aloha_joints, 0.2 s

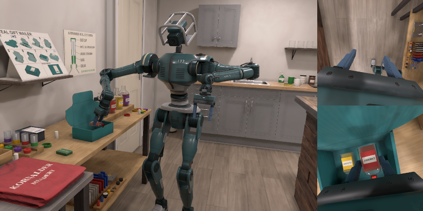R joints 60 60 -85 101 53 -88 132, 423 -393 78, 2 -40 -91, -100 -7 1, 52. L joints 101 72 -107 116 81 -73 44, 437 329 221, 21 0 -98, -1 -100 0, 76. Torso joints 437. Base. Camera 1818 753 574, -88 -44 -20, -45 89 4
[1.755, 1.257, -1.876, 2.022, 1.410, -1.276, 0.776, 0.69, 1.041, 1.053, -1.484, 1.762, 0.919, -1.538, 2.310, 0.47, 0.437, 0.000, 0.000, 0.000]

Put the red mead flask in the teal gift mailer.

[1.754, 1.257, -1.876, 2.022, 1.410, -1.276, 0.776, 0.69, 0.984, 1.017, -1.499, 1.687, 0.874, -1.463, 2.314, 0.38, 0.437, 0.000, 0.000, 0.000]
